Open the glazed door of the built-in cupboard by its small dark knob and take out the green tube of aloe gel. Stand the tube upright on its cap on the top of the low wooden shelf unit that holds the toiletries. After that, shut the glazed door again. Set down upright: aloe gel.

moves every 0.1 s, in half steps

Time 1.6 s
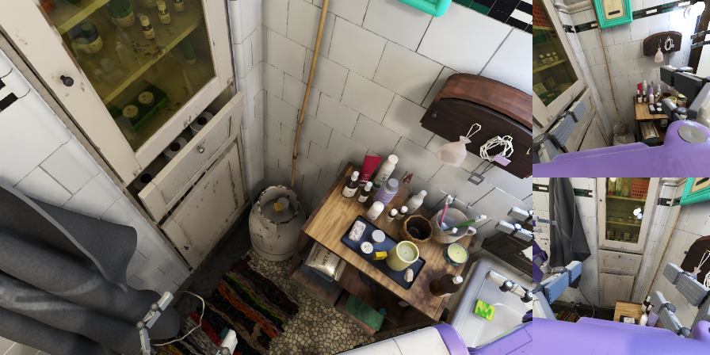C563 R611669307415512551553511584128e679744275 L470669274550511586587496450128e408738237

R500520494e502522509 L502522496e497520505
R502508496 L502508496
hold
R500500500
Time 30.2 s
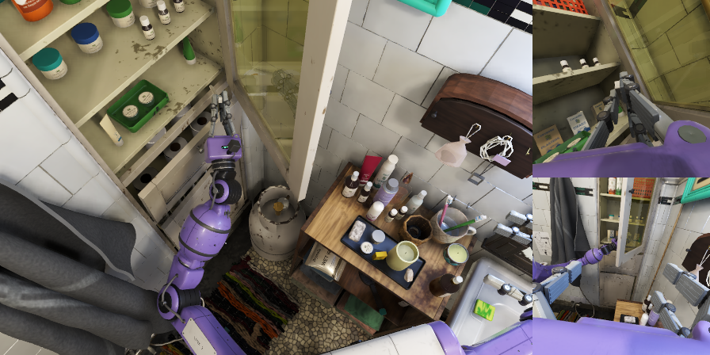C563 R611671306415512551552511584128e679746277 L465692416491465593595523519009e438760293

L483496568e527476537
L486502554e524484527
L490504538
L495506525
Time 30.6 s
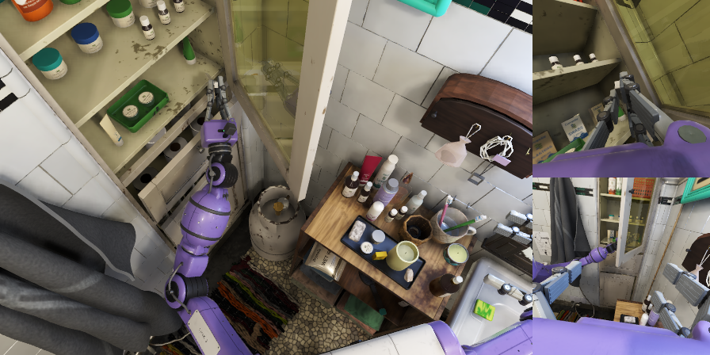C563 R611671306415512551552511584128e679746277 L462692427490465593595524519009e443755300

hold
L501504504
hold
hold
L499502508500500503500
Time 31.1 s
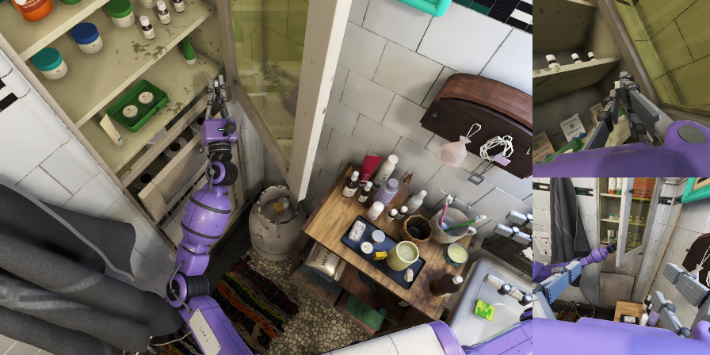C563 R611671306415512551552511584128e679746277 L462693428490465593595524519009e444755300

L496504517500500506500
L492508531499502508500
L489512542501502513500
L487512546500502516500
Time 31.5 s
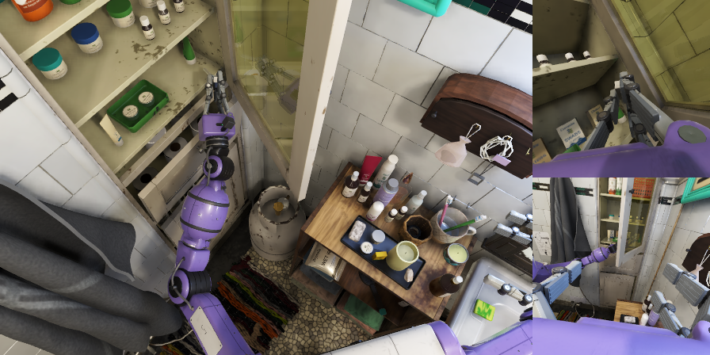C563 R611671306415512551552511584128e679746277 L460694434493465593594530518009e446753303

L488514547500502516500
L487512543498502513500
L486510539498502510500
L485506532
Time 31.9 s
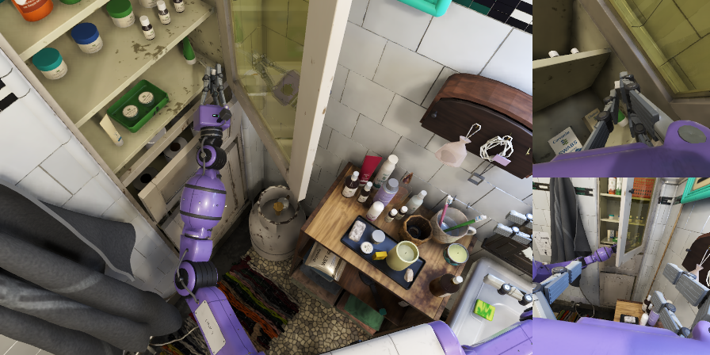C563 R611671306415512551552511584128e679746277 L458697444498465593590540517009e450749307

L487506527
L487504525500500500500
L488504523
L493506517
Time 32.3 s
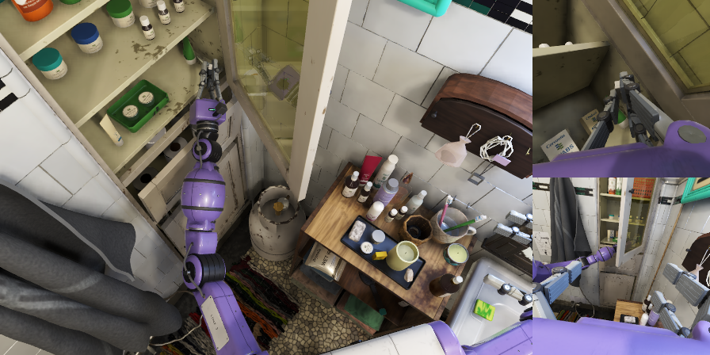C563 R611671306415512551552511584128e679746277 L455698449499464593590540516009e456746311

L495504510
L493502504500496500500
L489500499500494500500
L486500499500490500500
